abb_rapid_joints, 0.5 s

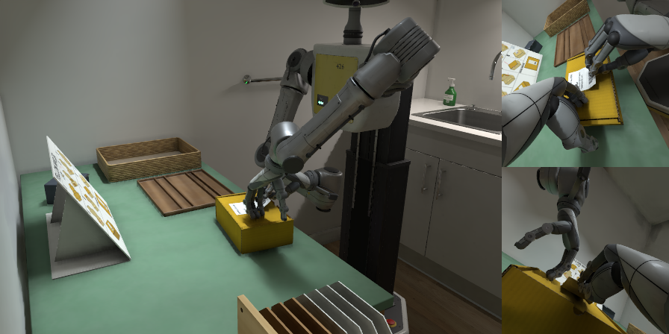R joints 30 -2 -87 84 -68 -100 93, 476 143 911, 86 -9 -50, 50 -5 87, 0, tips 18 44 132, 25 54 135, 8 55 134, -11 48 127. L joints 94 68 -127 104 -55 24 131, 518 244 901, -7 21 -97, -31 92 23, 74, tips 11 -5 134, 25 -95 135, 6 -95 135, -11 -98 131. Torso joints 751. Base. Camera 1070 1127 1396, -46 -83 -33, -88 48 0
T_ROB_R: MoveAbsJ [29.7,-1.7,-86.8,84.5,-68.4,-100.3,92.5], vmax, fine, tool0;
T_ROB_R: g_MoveTo 0.0;
T_ROB_R: Set_thumb [17.6,43.9,132.0];
T_ROB_R: Set_index [24.6,53.6,134.9];
T_ROB_R: Set_middle [7.7,54.9,134.3];
T_ROB_R: Set_ring [-11.3,48.4,126.6];
T_ROB_L: MoveAbsJ [94.2,67.7,-127.4,104.1,-55.3,23.7,130.9], vmax, fine, tool0;
T_ROB_L: g_MoveTo 74.0;
T_ROB_L: Set_thumb [11.1,-5.2,134.0];
T_ROB_L: Set_index [25.0,-95.3,135.3];
T_ROB_L: Set_middle [6.4,-95.4,134.7];
T_ROB_L: Set_ring [-11.4,-97.6,131.5];
Set_torso [751.2];
Set_base [0.0,0.0,0.0];

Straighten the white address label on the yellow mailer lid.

T_ROB_R: MoveAbsJ [30.7,-1.4,-85.6,85.5,-67.7,-99.7,91.5], vmax, fine, tool0;
T_ROB_R: Set_thumb [11.7,75.0,116.0];
T_ROB_R: Set_index [19.0,31.4,123.0];
T_ROB_R: Set_middle [5.5,43.1,127.8];
T_ROB_R: Set_ring [-11.3,51.1,128.8];
T_ROB_L: MoveAbsJ [94.3,67.0,-127.9,103.7,-55.5,23.8,131.6], vmax, fine, tool0;
T_ROB_L: g_MoveTo 78.1;
T_ROB_L: Set_thumb [11.6,-5.0,134.0];
T_ROB_L: Set_index [24.9,-98.8,135.2];
T_ROB_L: Set_middle [6.5,-100.2,136.8];
T_ROB_L: Set_ring [-11.5,-97.8,131.5];
Set_base [0.0,-0.1,0.0];
